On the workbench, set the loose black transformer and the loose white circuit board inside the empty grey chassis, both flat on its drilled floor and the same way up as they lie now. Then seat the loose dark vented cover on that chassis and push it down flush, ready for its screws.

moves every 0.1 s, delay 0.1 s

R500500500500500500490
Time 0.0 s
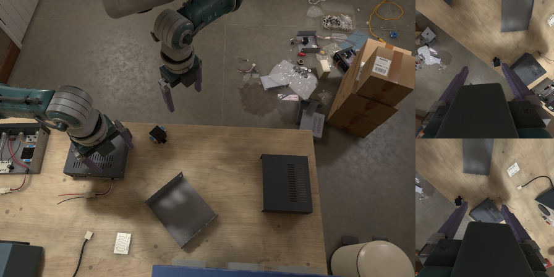C566 R443660308500600500426500433080e389603323 L483658349500600500426500433080e517600393

R499501496499502500500
R497502489498506499500
R495503480497511499500
R494505474496514499500
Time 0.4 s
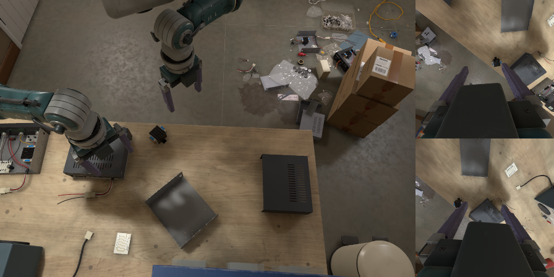C566 R442661304501600498421499439072e388603323 L483658349500600500426500433080e517600393

R493505470495516498500
R493505469494517498500
R492505468494517498500
R493505469494517498500
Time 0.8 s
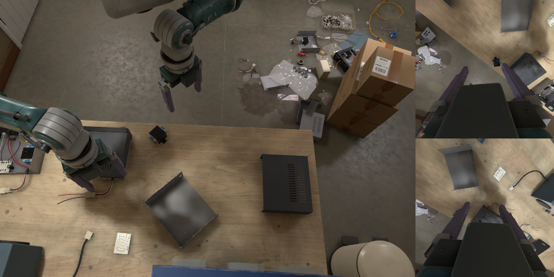C566 R439663294502600492410498456070e388602323 L483658349500600500426500433080e517600393

R492506469494517498500
R493505469494517498500
R492505469494517499500
R492505469494517499500
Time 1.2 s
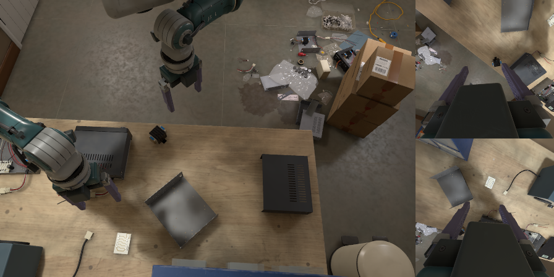C566 R436665279501598483402498482070e390603322 L483658349500600500426500433080e517600393

R492505470494516498500
R493505471494515498500
R494504477496513499500
R495503483497509499500
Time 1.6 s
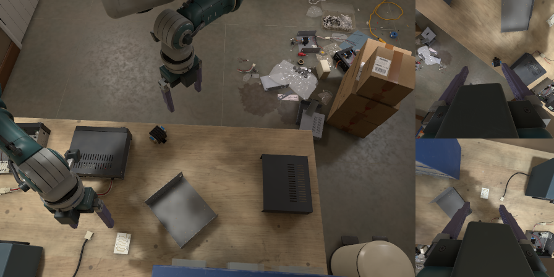C566 R433667268499597476400499503070e394604321 L483658349500600500426500433080e517600393

R497501490498505499500
R499501496498502500500
R500500499
R500500500500500500500
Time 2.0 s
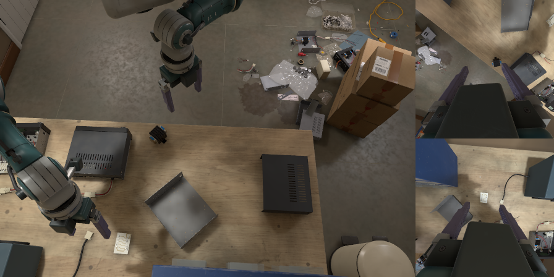C566 R432668265498597474400500508070e395604321 L483658349500600500426500433080e517600393

hold
hold
hold
R500503500e500503500 L500503500e500503500
R500508500e500508500 L500508500e500508500
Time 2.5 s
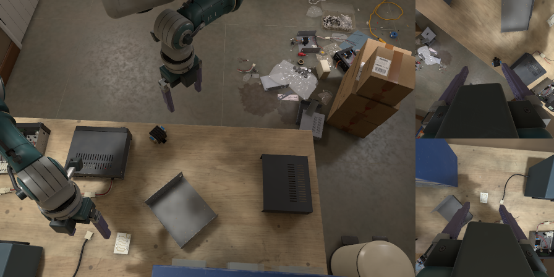C566 R432668265498597474400500508070e395604320 L483658349500600500426500433080e517600393

R500514501e500514500 L500514500e500514500
R500519501e500519500 L500519500e500519500
R500524500e501522500 L500524500e500523500
R500529500e502524501 L500528500e499525501
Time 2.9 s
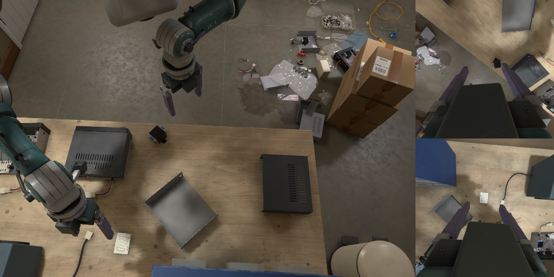C566 R432674266498597474400500508070e395609321 L483665349500600500426500433080e517605393

R501526500e501524500 L500526500e499524501
R500524500e500523500 L500524500e500523500
R500522499e500523500 L500523500e500522500
R500523500e500522500 L500523500e500522500
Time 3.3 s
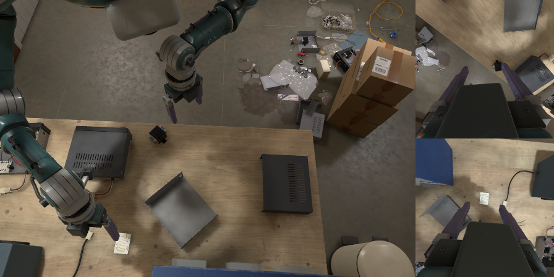C566 R432686265498597474400500508070e395621321 L483676349500600500426500433080e516617393

R500521500e500522500 L500521500e500522500
R499522500e500522500 L500521500e500522500
R500521500e500522500 L500521500e500522500
R500522500e500522500 L500522500e500522500
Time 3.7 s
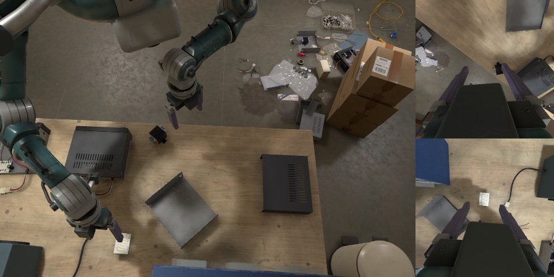C566 R432694265498597474400500508070e395627321 L483684349500600500426500433080e516624393

R500522500e500522500 L500523500e500522500
R500521500e500522500 L500521500e500522500
R500521500e500522500 L500521500e500522500
R500521500e499522500 L500521500e500522500
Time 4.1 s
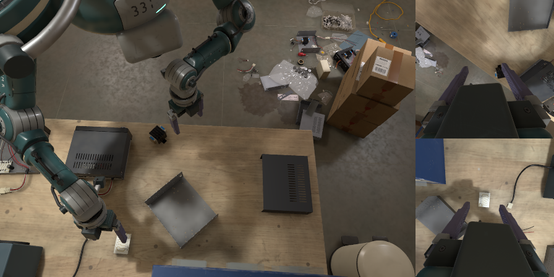C566 R432702266498597474400500508070e395636321 L483693349500600500426500433080e516633393

R500522500e500522500 L500522500e500522500
R500522500e500522500 L500522500e500522500
R500522500e500522500 L500522500e500522500
R500522500e500521500 L500522500e500521500
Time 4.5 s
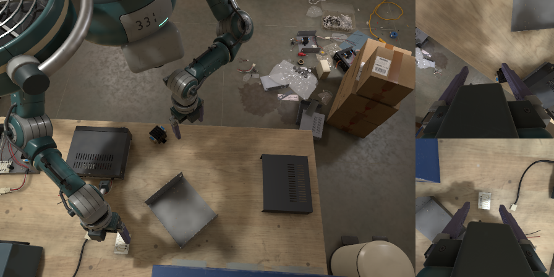C566 R432711266498597474400500508070e395645321 L483702349500600500426500433080e516642393

R500521500e500521500 L500520500e500521500
R500517500e499520499 L500517500e501520499
R500512500e498517499 L500512500e502517498
L500506500e501509499
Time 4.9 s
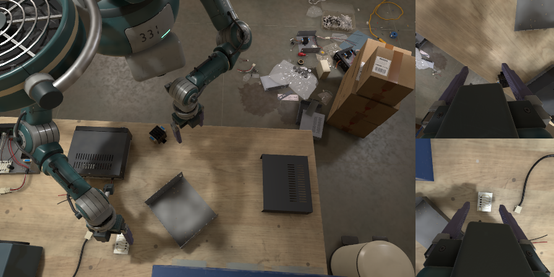C566 R432719266498597474400500508070e395654321 L483710349500600500426500433080e517650393

R500502500 L500502500
hold
hold
L500501500
hold
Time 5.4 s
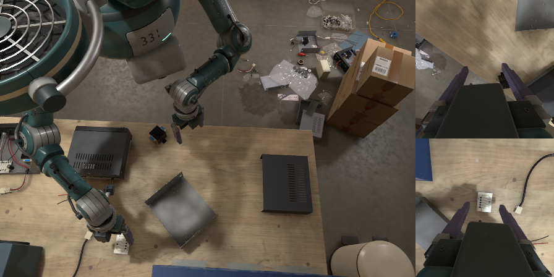C566 R432720265498597474400500508070e394656320 L483711349500600500426500433080e517653393

R500504500
R500515499
R500524498
R500526498
R500523497
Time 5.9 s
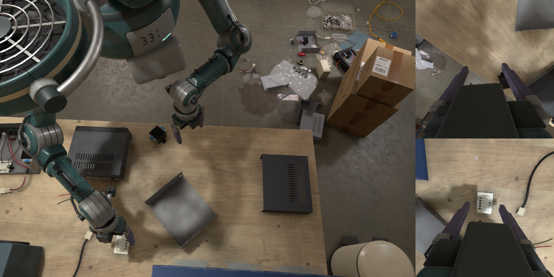C566 R432727265498597475400500508070e398658321 L483711349500600500426500433080e517653393

R500520497
R500516497
hold
hold
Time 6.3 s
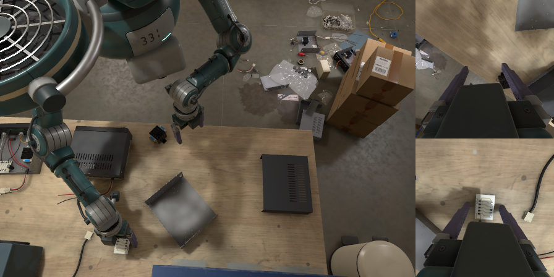C566 R432733264498597475400500508070e401659321 L483711349500600500426500433080e517653393

R500503500499499500494
hold
R500503500500500500494
R499503500500500500500
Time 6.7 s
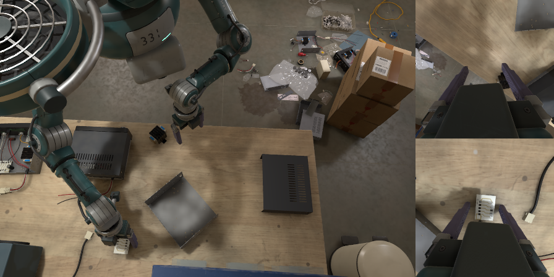C566 R432733264498597474400500507065e401659321 L483711349500600500426500433080e517653393

R499503500500500500494
hold
R500503500500500500494
hold
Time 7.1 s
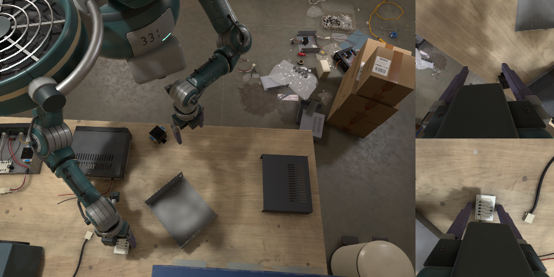C566 R432733264498597474400500507055e401659321 L483711349500600500426500433080e517653393

R499503501500500500494
hold
R499503501500500500494
hold
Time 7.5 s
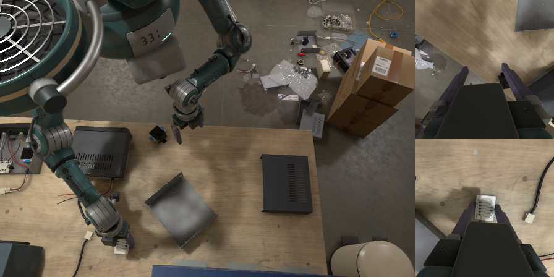C566 R432733264498597474400500507044e401659321 L483711349500600500426500433080e517653393

R499503501500500500494
hold
R499503501500500500494
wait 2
R500490501
R501477502
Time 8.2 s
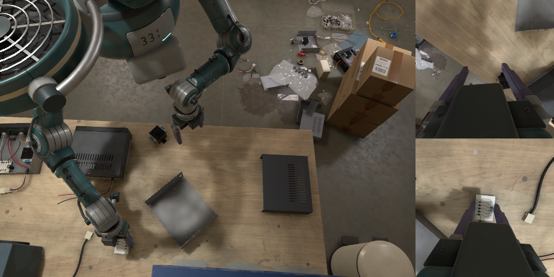C566 R432733264498597474400500507043e400659321 L483711349500600500426500433080e517653393

R507470505500497500500
R514474511500492500500
R523482519500487500500
R529488524500483500500
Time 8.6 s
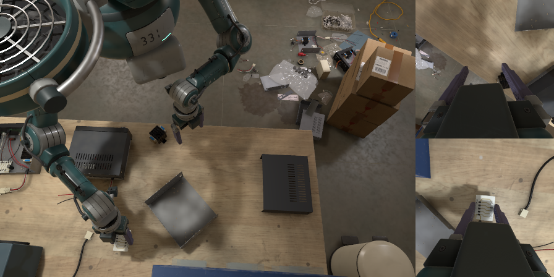C566 R435724266499597474400500502043e397657321 L483711349500600500426500433080e517653393

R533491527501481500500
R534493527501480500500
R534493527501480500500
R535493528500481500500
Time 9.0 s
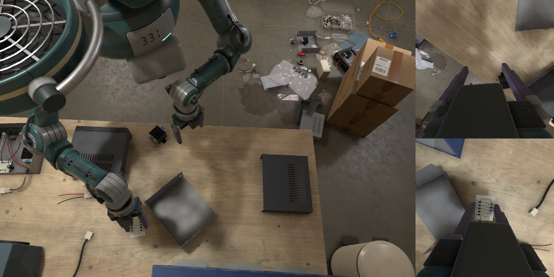C566 R447719276506597475403500477043e397659322 L483711349500600500426500433080e517653393

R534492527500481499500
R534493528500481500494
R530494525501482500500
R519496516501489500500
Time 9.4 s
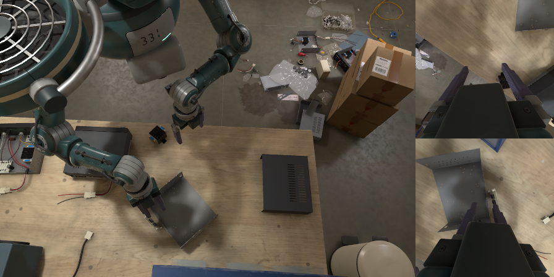C566 R461716288512597477412499452037e402660323 L483711349500600500426500433080e517653393

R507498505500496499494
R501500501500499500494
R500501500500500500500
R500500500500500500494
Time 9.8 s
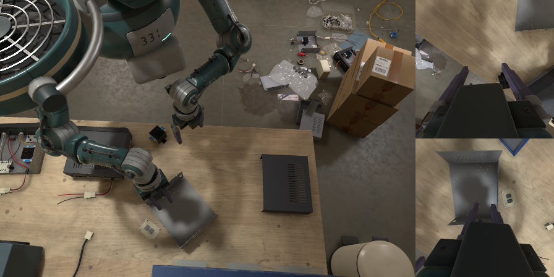C566 R466715292515597478418500443027e405661323 L483711349500600500426500433080e517653393

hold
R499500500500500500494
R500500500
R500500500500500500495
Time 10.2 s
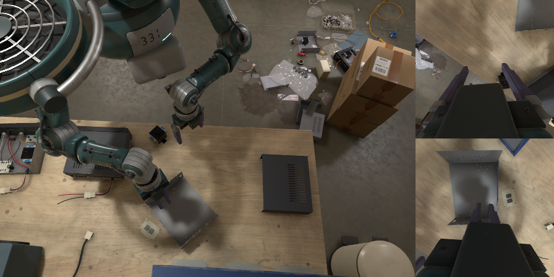C566 R466715292514597478418500443015e405661323 L483711349500600500426500433080e517653393

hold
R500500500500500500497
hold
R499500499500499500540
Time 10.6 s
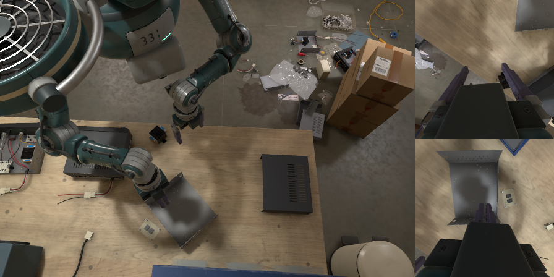C566 R466715292514597478418500443003e405661323 L483711349500600500426500433080e517653393

R493503495501496501540
R484507490502492502540
R475510484503488503540
R469512481504485504540
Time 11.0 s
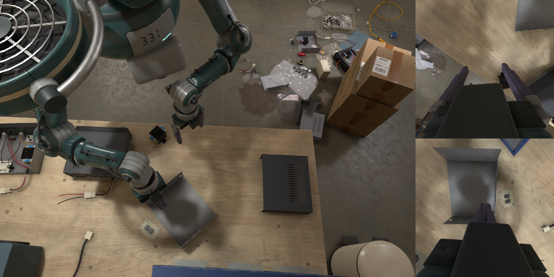C566 R462717289514597481422499437010e401658321 L483711349500600500426500433080e517653393

R468512479504484504540
R470511481504485503534
R476509485503488503500
R483506489502491502500
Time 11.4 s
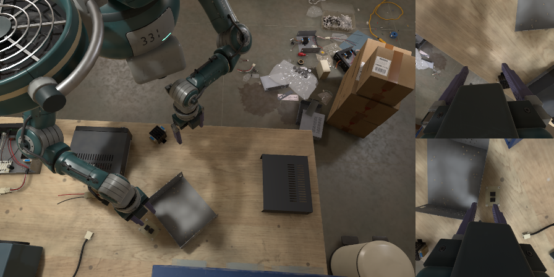C566 R449722281513599490437500422046e396654318 L483711349500600500426500433080e517653393

R491504494
hold
R500500500500500501500
hold
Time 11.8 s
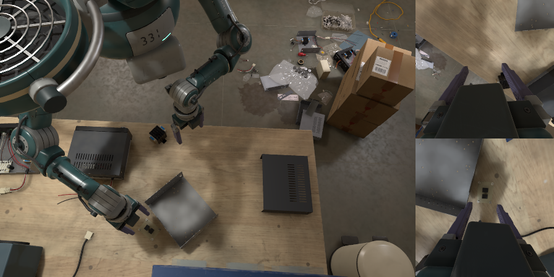C566 R446723279512599492442500418058e395653317 L483711349500600500426500433080e517653393

R500500500
R500505500
R502514499
R504520498
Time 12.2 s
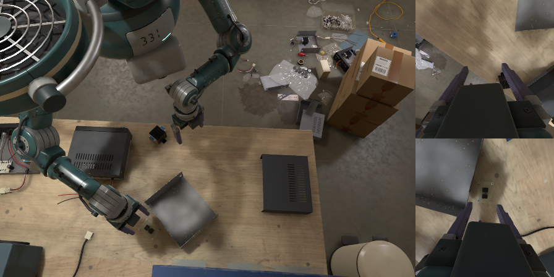C566 R446724279511599492442500418058e396653317 L483711349500600500426500433080e517653393

R504521498
R502518498
R500515499
R500510500
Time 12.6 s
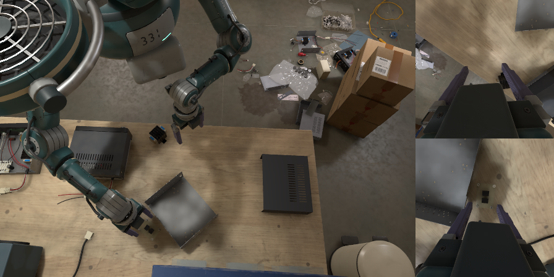C566 R447732278511599492442500418058e401656318 L483711349500600500426500433080e517653393

hold
R500502500500500500494
hold
R500503500500500500494
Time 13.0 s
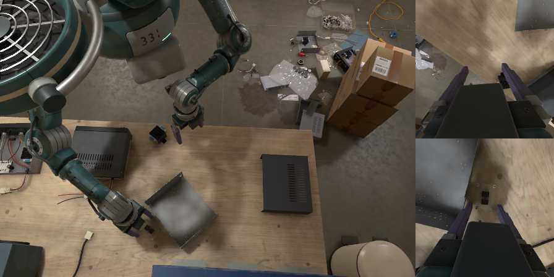C566 R447734278511599492442500418058e402656318 L483711349500600500426500433080e517653393

hold
R500503501500500500494
hold
R500502501500500499494
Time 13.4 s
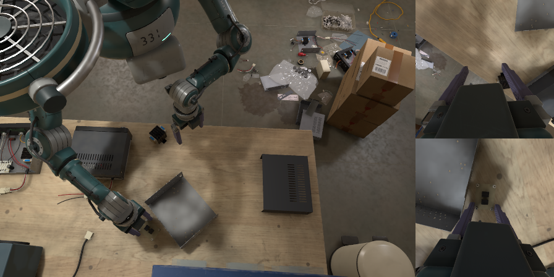C566 R447734278511599492442500418047e402656318 L483711349500600500426500433080e517653393

hold
R500503501500500500494
hold
R500503501500500500494
